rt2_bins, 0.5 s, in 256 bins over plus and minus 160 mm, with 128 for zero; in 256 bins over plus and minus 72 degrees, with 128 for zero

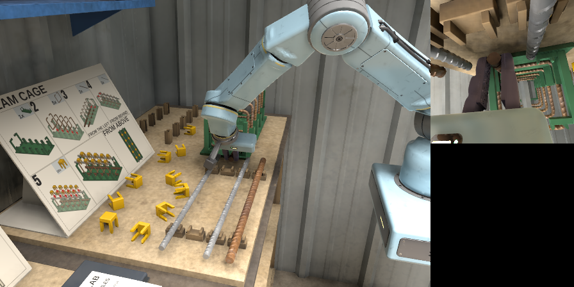R 572 -3 49, 0 -50 -86, 100 -1 1, 15. Base. Camera 376 880 468, 24 -89 -39, -97 -26 0

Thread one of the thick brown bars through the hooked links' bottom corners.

0 128 101 128 128 128 128 254 128 128 128
